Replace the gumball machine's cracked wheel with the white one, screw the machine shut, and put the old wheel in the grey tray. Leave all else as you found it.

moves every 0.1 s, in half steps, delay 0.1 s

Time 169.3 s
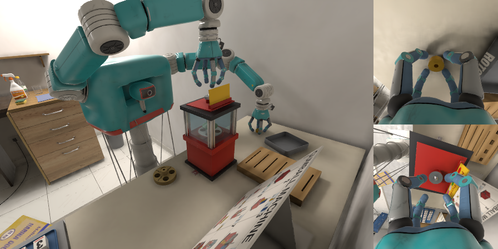C527 R516532396501600500516500401049t500469624i531500624m500531624r468500623e450490369 L589616452500600500597500474044t500529623i528500623m500472623r471500623e552528504

Rm500499500 Lt500497500i497500500m500503500r502500500
Lt500490500i495500500m500510500r510500500
Lt500495500
Lt500495500i495500500m500505500r504500500
Lt500497500i495500500m500503500r504500500
Li495500500m500499500r499500500
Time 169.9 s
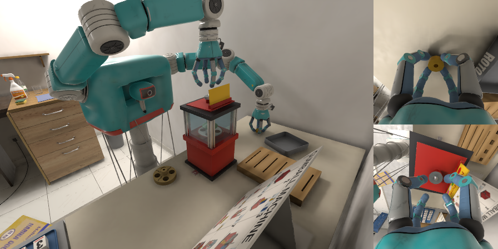C527 R516532396501600500516500401046t500471623i530500623m500530623r470500623e450490369 L589616452500600500597500474030t500522623i524500623m500479623r479500623e552528504

Lt500495498i494500497m500508497r508500497
Lt500491495i488500494m500516493r515500493
R496496498 Lt500488494i484500492m500521490r520500491
R483494483 Lm500519490r518500491
R464492462 L498494500m500518491r517500492
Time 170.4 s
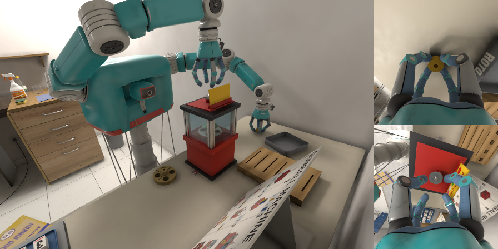C527 R516532396501600500516500401046t500471623i530500623m500530623r470500623e449490369 L589616452500600500597500474026t500520623i520500622m500481623r480500622e552528504

R444490439 L498480500
R427488423 L496460500
R418486415e419488423 L492434495500496500500
R418486415 L481414489500490500500t500488494i484500492m500519490r518500491
R418486415 L464404474500478500500t500486493i482500490m500521488r520500489
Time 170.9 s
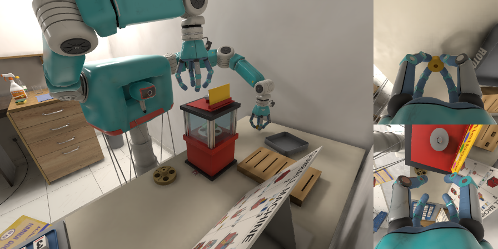C527 R501530379501600500516500401046t500471623i530500623m500530623r470500623e434488351 L589609451499600500597501475026t500520623i520500622m500481623r481500622e552523506

R418486415500500502500 L445402461500466500500t500485492i480500489m500524487r523500488
R418486413 L437400452500460500500t500484492i479500489m500525486r524500487
R418486413e411504460 L435400452500458500500e483436485
R418486415e412506468 L435400454500458500500e481436481
R418486415e414510473 L435400454500460500500
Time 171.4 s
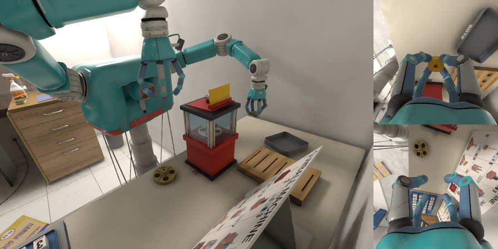C527 R479527355501600500516500401046t500471623i530500623m500530623r470500623e411488337 L575583441500600500600500505025t500520622i519500622m500481622r481500622e549507505

R420486415e420512479 L435402452500460500500
R425488419500500502500e427510487 L435402452500458500500
R440490438 L435400452500458500500
R457492459 L433400452498458500500
R479494479 L433404450498458500500
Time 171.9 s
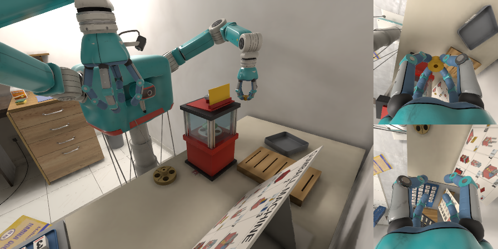C527 R459524333500600500516500401046t500471623i530500623m500530623r470500623e389492331 L556555426500600500589500545025t500520622i519500622m500481622r481500622e541489496

L431410450500458502500
R498496500 L422422443500456502500
L414436437500456500500
L405454432500456500500
L403472428500456500500
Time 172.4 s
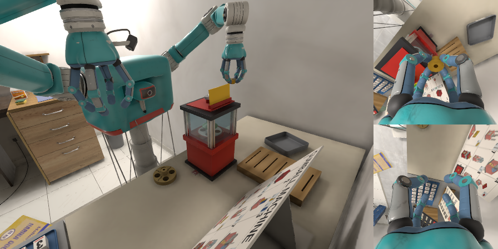C527 R457524331500600500516500401046t500471623i530500623m500530623r470500623e388492331 L538536413500600500567500574025t500520622i519500622m500481622r481500622e532480485

L407490432500460500500
L418502439498464500500
L447518461498478500500
L477530485e489504483
L494524498500498500500
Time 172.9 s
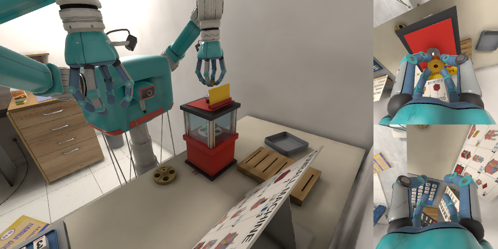C527 R457524331500600500516500401046t500471623i530500623m500530623r470500623e388492331 L516534396500600500540500592025t500520622i519500622m500481622r481500622e520477469

hold
L498498502
hold
hold
hold
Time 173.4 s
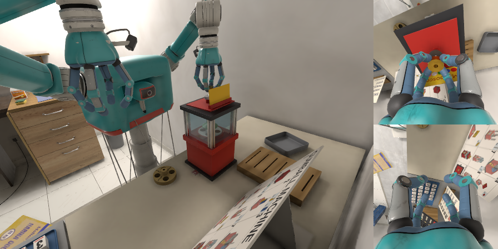C527 R457524331500600500516500401046t500471623i530500623m500530623r470500623e388492331 L516538396500600500539500592025t500520622i519500622m500481622r481500622e519478468

hold
hold
L498500502
L498506502t500484491i480499489r524499486
L500508500
L500508500
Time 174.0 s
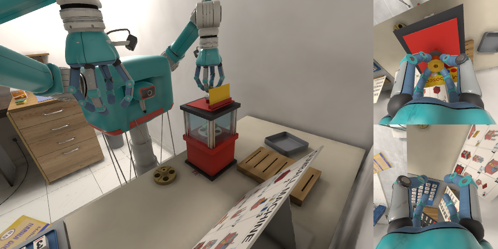C527 R457524331500600500516500401046t500471623i530500623m500530623r470500623e388492331 L516539396500600500539500592025t500519622i519500622m500481622r481500622e520478468

L498508502
L498510502i480499490r524499487
L498508502
L498508502i480499490r524499487
L498496502i480499490r524499487
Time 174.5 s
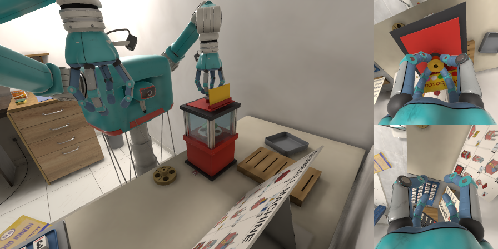C527 R457524331500600500516500401046t500471623i530500623m500530623r470500623e388492331 L516542396500600500539500592025t500519622i519500622m500481622r481500622e520479468

Li480499490r524499487
Li480499490m500525485r524499486
Li480499490r524499487
Lt500484492i480499490r524499486
Li480499490r524499486
L498498502500512500500i480499490r524499486
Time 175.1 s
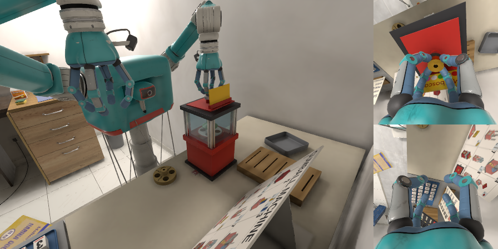C527 R457524331500600500516500401046t500471623i530500623m500530623r470500623e388492331 L516541396500600500539500592025t500519622i520500622m500481622r481500622e520479468

L498498502500552500500i480499490r524499487
L498498502500594500500i480499490r524499487
L498498502500614500500i480499490r524499487
L498498502500616500500i480498490r524499487
L498498502500616500500i480498490r524498487
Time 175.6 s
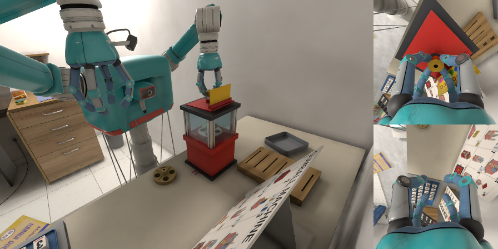C527 R457524331500600500516500401046t500471623i530500623m500530623r470500623e388492331 L516541396500600500593500536025t500519622i519500622m500481622r481500622e525484468

L498498502500616500500i480498490r524498486
L498498502500616500500i480498490r524498486
L498498502500618498500i480498490r524498486
L498498502500618498500i480498490r524498486
L498498502502616500500i480498490r524498486
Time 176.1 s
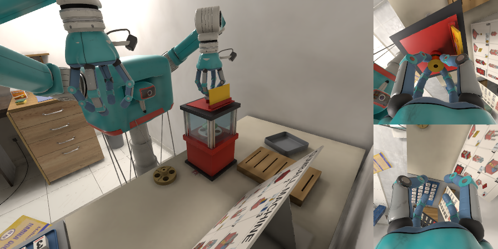C527 R457524331500600500516500401046t500471623i530500623m500530623r470500623e388492331 L516541396500600500582500443025t500520622i520500622m500481622r481500622e528489468

L500498500502616500500i480498490r524498486
L500498502500616500500i480498490r524498487
L498498502500618500500i480498490r524498487
L498498500500618500500i480498490r524498486e506514498
L498498500500618500500i480498490r524498486
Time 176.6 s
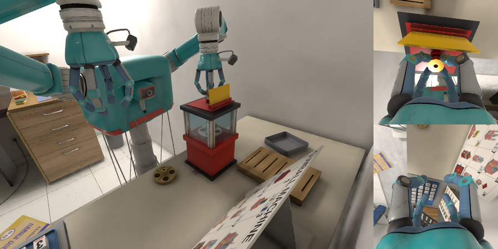C527 R457524331500600500516500401046t500471623i530500623m500530623r470500623e388492331 L516542396500600500489500401025t500519622i520500622m500481622r481500622e531495467

L498498500500616500500i480498490r524498486
L498498500500616500500i480498490r524498487
L498498500500616500500i480498490r524498487
L498498500500618500500i480498490r524498486
L498498500500618500500i480498490r524498486
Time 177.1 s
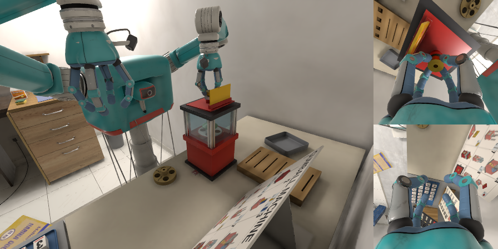C527 R457524331500600500516500401046t500471623i530500623m500530623r470500623e388492331 L516542396500600500404500473025t500519622i520500622m500481622r481500622e533500465

L498498500500618500500i480498490r524498486
L498498500500610500500i480498490r524498486
L498496500500460500500i480498490r524498486
Li480498490r524498486
Li480498490r524498487
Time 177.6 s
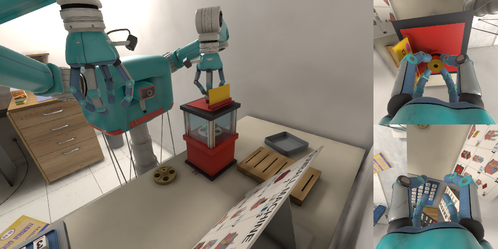C527 R457524331500600500516500401046t500471623i530500623m500530623r470500623e388492331 L516542396500600500400500509025t500520622i520500622m500481622r481500622e533502465

Li480498490r524498486
Li480498490r524498486
L498498500500480500500i480498490r524498486
L498496500500436500500i480498490r524498486
L498496500500402500500i480498490r524498486
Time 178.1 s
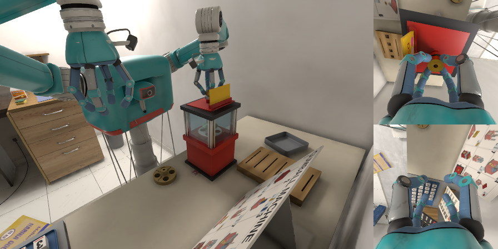C527 R457524331500600500516500401046t500471623i530500623m500530623r470500623e388492331 L516542396500600500401500488025t500520622i520500622m500481622r481500622e533501465

L498496500498390500500i480498490r524498486
L498496500498388500500i480498490r524498486
L498496500500388500500i480498490r524498486
L498496500500390500500i480498490r524498486e492478503
L500496500500390500500i480498489r523498486
